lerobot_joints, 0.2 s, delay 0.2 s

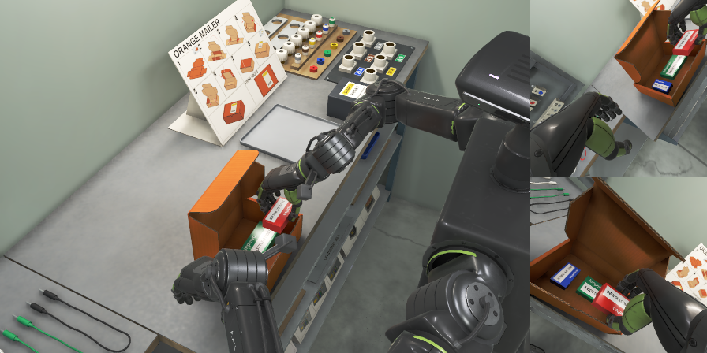R joints 69 30 -77 124 38 -98 82, 430 -52 941, 0 0 -100, 100 4 0, 40, tips 15 18 124, 21 73 125, 4 73 125, -13 73 121, -27 69 109. L joints 122 79 -117 131 78 -58 33, 401 260 1016, -1 1 -100, -92 40 2, 52, tips 15 -14 124, 21 -80 125, 4 -81 125, -13 -81 122, -27 -83 109. Torso joints 424. Base. Camera 74 696 1797, 34 -66 -67, -89 -46 0
{"right_j1.pos": 68.7, "right_j2.pos": 30.1, "right_j3.pos": -77.4, "right_j4.pos": 123.8, "right_j5.pos": 38.2, "right_j6.pos": -97.6, "right_j7.pos": 81.8, "right_grip.pos": 42, "right_thumb_x.pos": 15.1, "right_thumb_y.pos": 18.0, "right_thumb_z.pos": 124.2, "right_index_x.pos": 20.9, "right_index_y.pos": 73.3, "right_index_z.pos": 125.3, "right_middle_x.pos": 3.9, "right_middle_y.pos": 72.9, "right_middle_z.pos": 125.1, "right_ring_x.pos": -12.9, "right_ring_y.pos": 72.8, "right_ring_z.pos": 121.3, "right_little_x.pos": -27.2, "right_little_y.pos": 69.5, "right_little_z.pos": 109.1, "left_j1.pos": 121.7, "left_j2.pos": 78.7, "left_j3.pos": -117.4, "left_j4.pos": 131.3, "left_j5.pos": 77.7, "left_j6.pos": -57.6, "left_j7.pos": 33.3, "left_grip.pos": 54, "left_thumb_x.pos": 14.8, "left_thumb_y.pos": -13.6, "left_thumb_z.pos": 124.1, "left_index_x.pos": 20.9, "left_index_y.pos": -79.9, "left_index_z.pos": 125.1, "left_middle_x.pos": 4.0, "left_middle_y.pos": -80.7, "left_middle_z.pos": 125.2, "left_ring_x.pos": -12.9, "left_ring_y.pos": -81.0, "left_ring_z.pos": 121.9, "left_little_x.pos": -27.3, "left_little_y.pos": -83.0, "left_little_z.pos": 109.5, "t1.pos": 424.5, "forward.pos": 0.0, "left.pos": 0.0, "turn_left.pos": 0.0}

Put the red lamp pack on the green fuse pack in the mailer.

{"right_j1.pos": 65.9, "right_j2.pos": 25.4, "right_j3.pos": -79.6, "right_j4.pos": 111.1, "right_j5.pos": 33.3, "right_j6.pos": -89.5, "right_j7.pos": 78.1, "right_grip.pos": 27, "right_thumb_x.pos": 14.7, "right_thumb_y.pos": 29.1, "right_thumb_z.pos": 122.3, "right_index_x.pos": 20.7, "right_index_y.pos": 67.9, "right_index_z.pos": 124.3, "right_middle_x.pos": 4.0, "right_middle_y.pos": 68.4, "right_middle_z.pos": 124.1, "right_ring_x.pos": -12.8, "right_ring_y.pos": 71.5, "right_ring_z.pos": 121.0, "right_little_x.pos": -27.2, "right_little_y.pos": 69.3, "right_little_z.pos": 109.1, "left_j1.pos": 121.7, "left_j2.pos": 78.7, "left_j3.pos": -117.4, "left_j4.pos": 131.4, "left_j5.pos": 77.6, "left_j6.pos": -57.6, "left_j7.pos": 33.5, "left_grip.pos": 54, "left_thumb_x.pos": 14.6, "left_thumb_y.pos": -13.4, "left_thumb_z.pos": 124.0, "left_index_x.pos": 20.9, "left_index_y.pos": -79.7, "left_index_z.pos": 125.1, "left_middle_x.pos": 4.0, "left_middle_y.pos": -80.8, "left_middle_z.pos": 125.1, "left_ring_x.pos": -12.9, "left_ring_y.pos": -81.2, "left_ring_z.pos": 121.9, "left_little_x.pos": -27.3, "left_little_y.pos": -83.2, "left_little_z.pos": 109.5, "t1.pos": 424.4, "forward.pos": 0.0, "left.pos": 0.1, "turn_left.pos": 0.0}
